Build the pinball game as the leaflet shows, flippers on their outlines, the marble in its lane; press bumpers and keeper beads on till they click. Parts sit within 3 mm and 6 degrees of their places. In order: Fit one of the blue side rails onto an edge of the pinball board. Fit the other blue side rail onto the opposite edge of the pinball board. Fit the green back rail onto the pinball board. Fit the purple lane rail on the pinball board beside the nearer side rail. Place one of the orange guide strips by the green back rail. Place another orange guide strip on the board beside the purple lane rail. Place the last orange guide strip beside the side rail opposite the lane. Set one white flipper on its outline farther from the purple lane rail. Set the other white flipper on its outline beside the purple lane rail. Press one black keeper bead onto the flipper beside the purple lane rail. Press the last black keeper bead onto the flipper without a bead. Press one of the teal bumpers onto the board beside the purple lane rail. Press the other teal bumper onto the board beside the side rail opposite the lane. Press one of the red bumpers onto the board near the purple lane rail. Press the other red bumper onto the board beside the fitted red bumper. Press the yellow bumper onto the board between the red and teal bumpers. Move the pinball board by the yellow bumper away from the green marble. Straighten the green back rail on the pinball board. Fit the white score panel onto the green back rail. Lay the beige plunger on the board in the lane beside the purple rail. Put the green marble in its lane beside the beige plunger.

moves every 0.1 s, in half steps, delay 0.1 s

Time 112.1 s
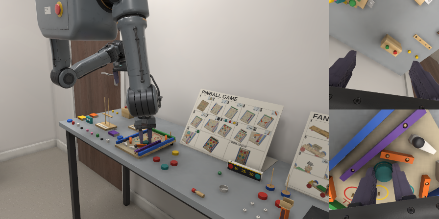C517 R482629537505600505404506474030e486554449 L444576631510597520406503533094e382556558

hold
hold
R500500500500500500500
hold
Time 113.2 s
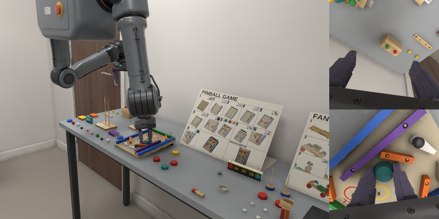C517 R482629537505600505404506474036e485554449 L444575631510597520406503533094e382556558

hold
R500498500
R498486499
R501474491500498500500
R512466465498490499500
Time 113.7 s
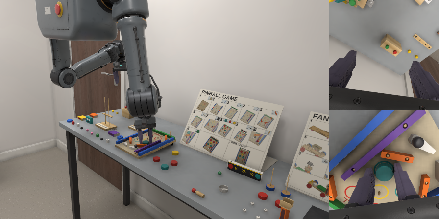C517 R482628537505600505404506474036e485554448 L444576631510597520406503533094e382556558

R528464440497482501506
R541476417496474502500
R547488402494468501500
R551496397494468501500
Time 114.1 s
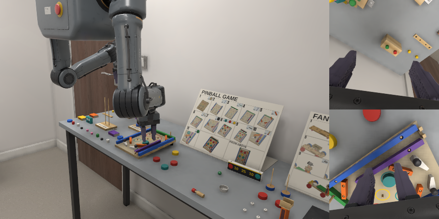C517 R488621525504600504408505462036e476552438 L444576631511597520406503533094e382556558

R550502399494468501500
R546510404496468502500
R545516410496472502500
R537520426496478502500
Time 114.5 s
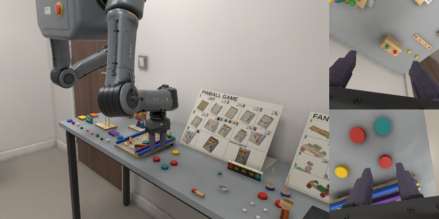C517 R498621503501600502420502440042e471547426 L444576631510597520406503533094e382556558

R527522446497484501500
R515522469499490502500
R507518485
hold
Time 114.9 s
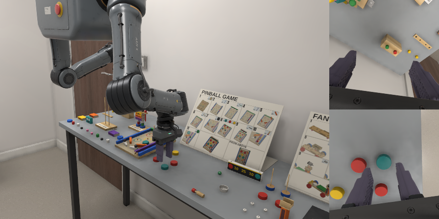C517 R505626490500600500429500430042e479541417 L444576631511597520406503533094e382556558

hold
hold
R500502500
R499512502
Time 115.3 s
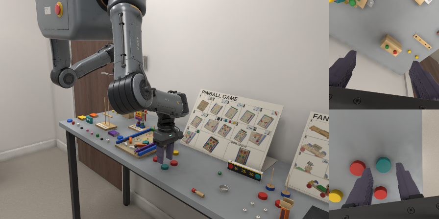C517 R505627489500600500429500430042e480541416 L444576631510597520406503533094e382556558

R502522501
R503528499498498499500
R501528498
R500522500
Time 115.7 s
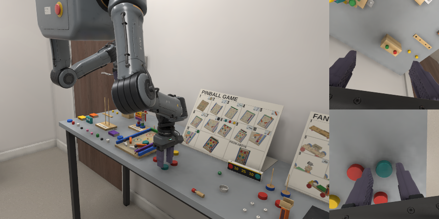C517 R505632489500600499430500429042e482541416 L444576631510597520406503533094e382556558

R499514502
R500506500
hold
hold
R500500500500500500460
